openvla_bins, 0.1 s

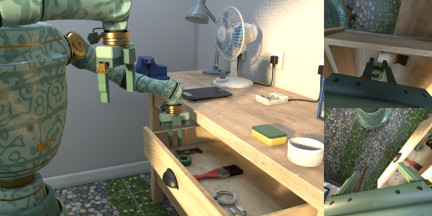R -111 -41 820, 1 96 30, 42 -27 86, 110. L 53 138 1251, 5 99 13, 97 -8 22, 24. Camera 548, -1 -96 -30

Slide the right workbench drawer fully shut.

128 128 128 128 128 128 255 128 113 122 128 128 128 56
